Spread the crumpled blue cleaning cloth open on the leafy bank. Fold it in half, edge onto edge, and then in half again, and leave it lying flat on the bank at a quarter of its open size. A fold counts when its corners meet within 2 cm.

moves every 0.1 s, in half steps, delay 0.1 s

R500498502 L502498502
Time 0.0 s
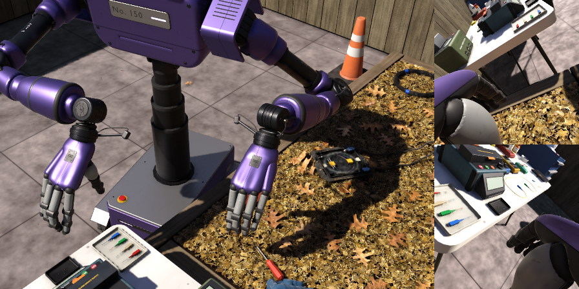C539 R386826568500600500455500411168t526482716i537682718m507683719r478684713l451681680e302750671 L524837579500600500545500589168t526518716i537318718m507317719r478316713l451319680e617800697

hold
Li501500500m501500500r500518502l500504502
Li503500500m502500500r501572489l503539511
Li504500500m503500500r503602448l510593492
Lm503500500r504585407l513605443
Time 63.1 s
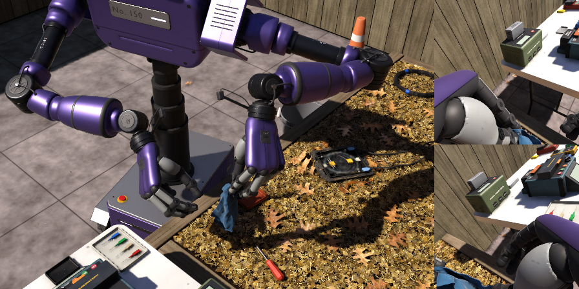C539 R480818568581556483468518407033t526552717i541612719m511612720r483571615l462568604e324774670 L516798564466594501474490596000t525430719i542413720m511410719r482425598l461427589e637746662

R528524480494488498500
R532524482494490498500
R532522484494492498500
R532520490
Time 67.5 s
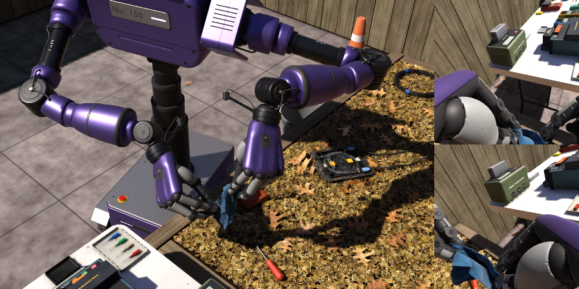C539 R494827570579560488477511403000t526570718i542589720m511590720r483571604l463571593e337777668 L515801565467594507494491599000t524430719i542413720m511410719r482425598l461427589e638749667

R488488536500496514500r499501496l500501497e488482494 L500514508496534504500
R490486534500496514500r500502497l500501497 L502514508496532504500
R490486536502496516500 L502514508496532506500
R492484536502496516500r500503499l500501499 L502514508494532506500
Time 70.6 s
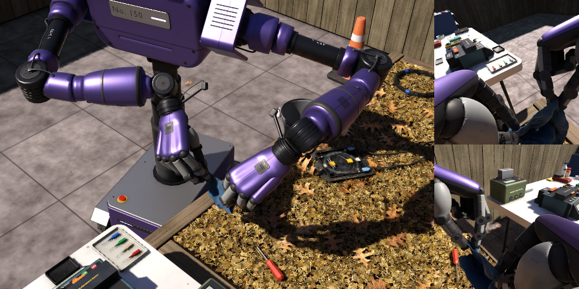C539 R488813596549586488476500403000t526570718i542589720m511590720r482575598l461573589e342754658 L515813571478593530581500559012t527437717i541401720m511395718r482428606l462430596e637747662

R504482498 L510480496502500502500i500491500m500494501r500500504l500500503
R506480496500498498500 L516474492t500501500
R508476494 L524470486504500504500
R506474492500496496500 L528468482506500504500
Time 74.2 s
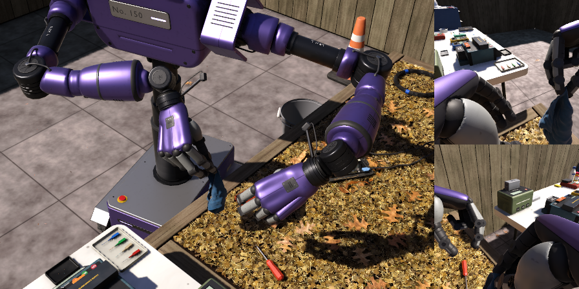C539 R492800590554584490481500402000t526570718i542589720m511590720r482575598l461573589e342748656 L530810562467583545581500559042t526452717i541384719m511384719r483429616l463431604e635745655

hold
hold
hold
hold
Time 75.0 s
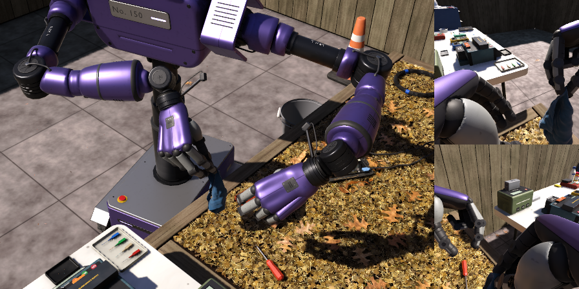C539 R492800590554584490481500402000t526570718i542589720m511590720r482575598l461573589e342748656 L530810562467583545581500559042t526452717i541384719m511384719r483429616l463431604e635745655

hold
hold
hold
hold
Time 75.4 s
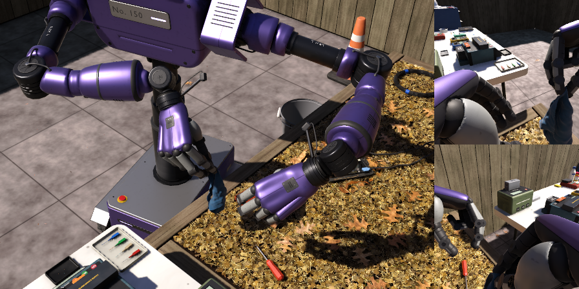C539 R492800590554584490481500402000t526570718i542589720m511590720r482575598l461573589e342748656 L530810562467583545581500559042t526452717i541384719m511384719r483429616l463431604e635745655

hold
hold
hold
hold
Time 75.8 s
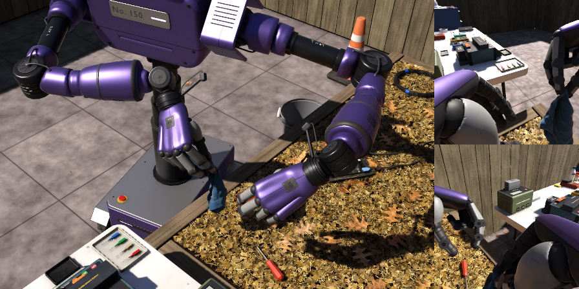C539 R492800590554584490481500402000t526570718i542589720m511590720r482575598l461573589e342748656 L530810562467583545581500559042t526452717i541384719m511384719r483429616l463431604e635745655

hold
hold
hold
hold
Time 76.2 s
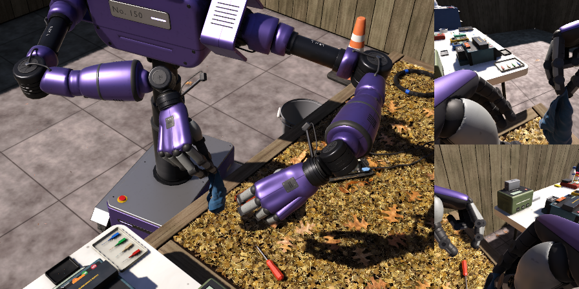C539 R492800590554584490481500402000t526570718i542589720m511590720r482575598l461573589e342748656 L530810562467583545581500559042t526452717i541384719m511384719r483429616l463431604e635745655

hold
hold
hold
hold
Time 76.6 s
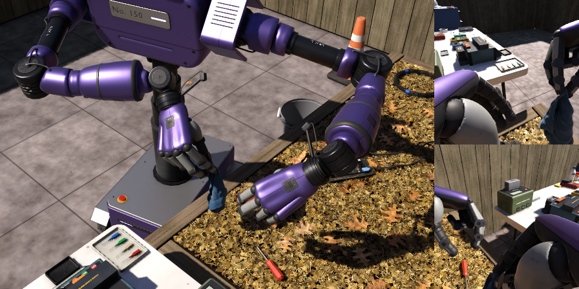C539 R492800590554584490481500402000t526570718i542589720m511590720r482575598l461573589e342748656 L530810562467583545581500559042t526452717i541384719m511384719r483429616l463431604e635745655

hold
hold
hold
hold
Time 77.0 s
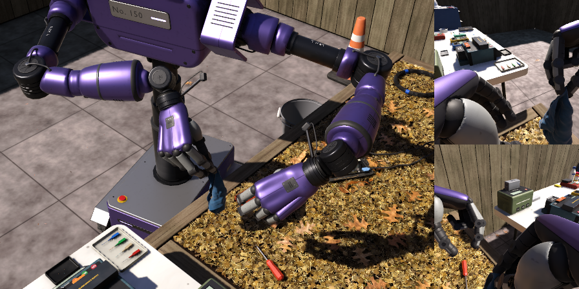C539 R492800590554584490481500402000t526570718i542589720m511590720r482575598l461573589e342748656 L530810562467583545581500559042t526452717i541384719m511384719r483429616l463431604e635745655

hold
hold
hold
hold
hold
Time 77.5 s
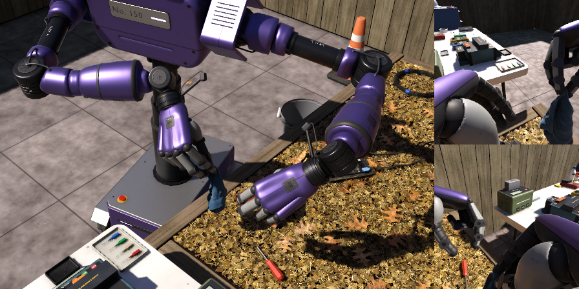C539 R492800590554584490481500402000t526570718i542589720m511590720r482575598l461573589e342748656 L530810562467583545581500559042t527452717i541384719m511384719r483429616l463431604e635745655

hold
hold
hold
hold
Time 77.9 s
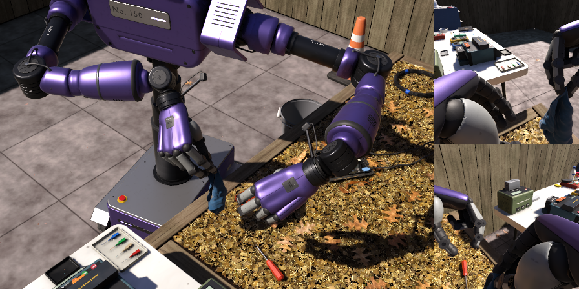C539 R492800590554584490481500402000t526570718i542589720m511590720r482575598l461573589e342748656 L530810562467583545581500559042t526452717i541384719m511384719r483429616l463431604e635745655

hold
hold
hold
Le492490474
Re494512504 Le490500474
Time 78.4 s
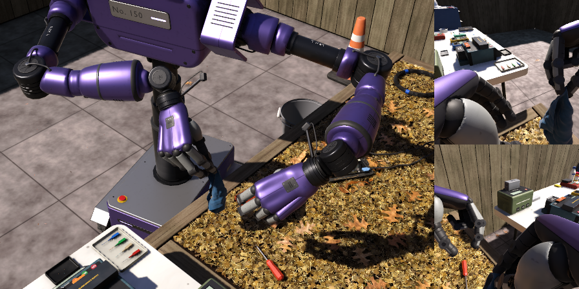C539 R492800590554584490481500402000t526570718i542589720m511590720r482575598l461573589e342748656 L530810562467583545581500559042t526452717i541384719m511384719r483429616l463431604e635745655

Le490502474
L500498504e492502478
Le490502474
Le490504476
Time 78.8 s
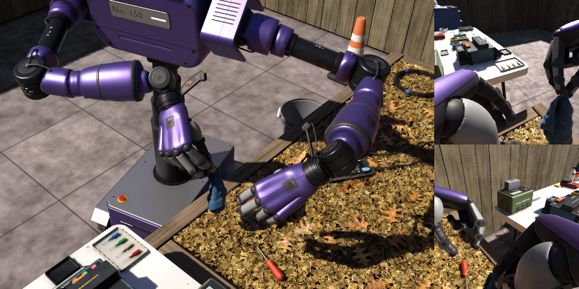C539 R492800590554584490481500402000t526570718i542589720m511590720r482575598l461573589e342749656 L530811562467583545581500559042t526452717i541384719m511384719r483429616l463431604e635750656

Le490504476
Le490504476
Le490506476
Le488510476
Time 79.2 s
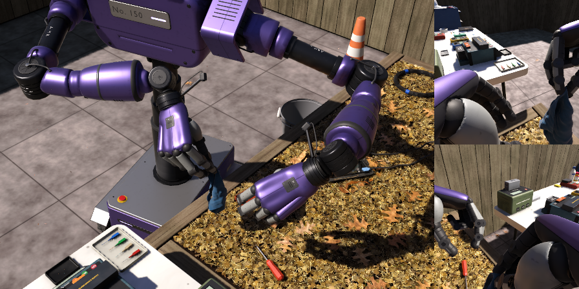C539 R492800590554584490481500402000t526570718i542589720m511590720r482575598l461573589e342749656 L530810562467583545581500559042t526452717i541384719m511384719r483429616l463431604e633755656

Le488512478
Le486514476
Lt500499500m500501500e486514476
R502498502500498500500 L498498502r500500499
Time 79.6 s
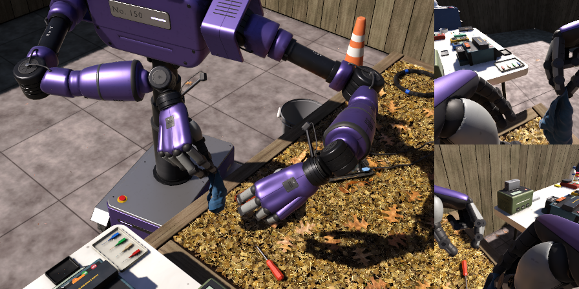C539 R492800590554584490481500402000t526570718i542589720m511590720r482575598l461573589e342749656 L530810562467583545581500559042t527452717i541384719m511384719r483429616l463431604e631762657

R502498502500496500500 L496498504t500500501r500501500
R504498502500492500500 L494500504502502502500t500498500m500501500r500500499
R504498502500486502500 L490504504504504504500t500491498i500504499m500504499r500500496l501500497
R506498502500482500500 L486506504506504506500t500498499i500503500m500502500r500499500l501500500
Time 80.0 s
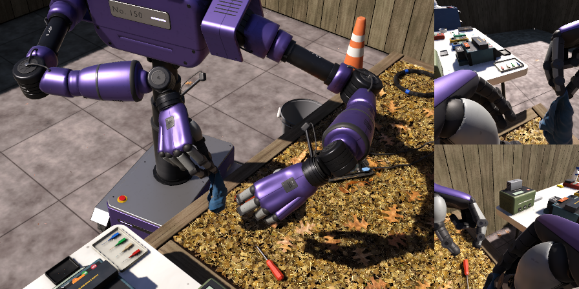C539 R493800590554584492485500401000t526570718i542589720m511590720r482575598l461573589e341748656 L529811562467582546581500559041t527452718i541384719m511385719r483430616l463431604e630764656

R508498502500478500500 L484506504508504506500t500496499i500501500m500501499r500500499l500500499
R510498502500472500500 L480508506510506506500t500504501i500498501m500499501r500500501l500500501
R510496502500466500500 L478510506510506508500t500501500i500499500m500501500r500500501l500500501
R510496502500464500500 L478512506510504508500t500496499i500503499m500503499r500499497l501500498
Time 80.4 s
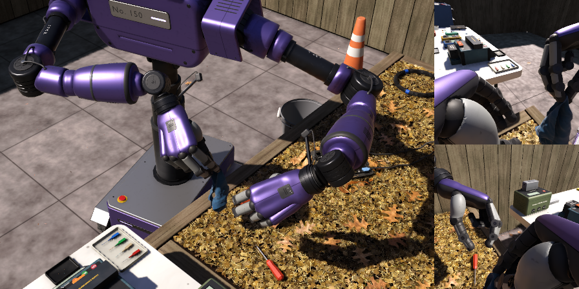C539 R495801591553585501502500400000t526570718i542588720m511590720r482575598l461573589e338745656 L525812563466578553584499554034t527447717i541386719m511387718r483430614l463431603e629761650

R512494504498464498500 L476510510510504508500t500501500i500499500m500499500r500500501l501500501
R514492504498466498500 L474510512510504508500t500498500i500501500m500501500r500500499l501500499
R514496502498466500500 L472512514510504508500t500495500i500502500m500502500r500499496l500499496
R514496500498466500500 L470514518510504508500t501491498i500505499m500504499r500500495l501499496
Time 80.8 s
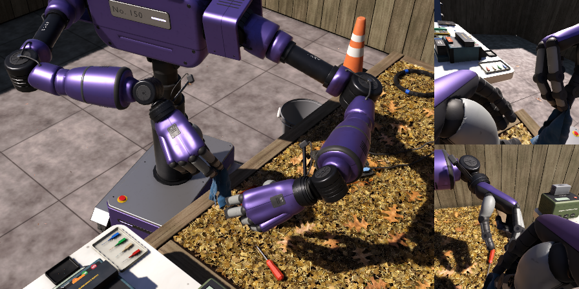C539 R498800592549585518533501405000t526570718i542588720m511590720r482575598l461573589e337739655 L519815565465569563588499548033t527446717i541387719m511388719r483429614l463431603e625761641

R516494502498466498500 L468514520510504508500t500504501i500500501m500498501r500500499l501500500
R516494502498466498500 L466512522510504506500i500498501r500500504l500502504
R516496502498468498500 L466512524510504506500t499508502r500500504l500501503
R516496504498470498500 L470510524510506506500r500500504l500500503
